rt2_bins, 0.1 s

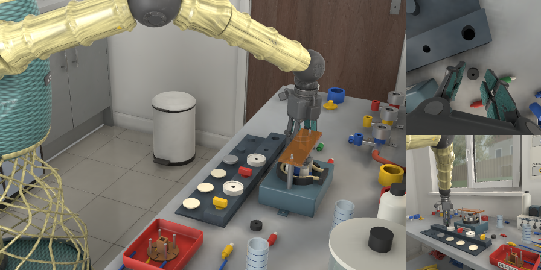R 935 -104 42, 0 0 -100, 87 50 0, 44. Camera 680 -1482 747, -1 90 -45, 100 2 1

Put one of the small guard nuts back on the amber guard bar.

0 128 128 128 128 129 128 156
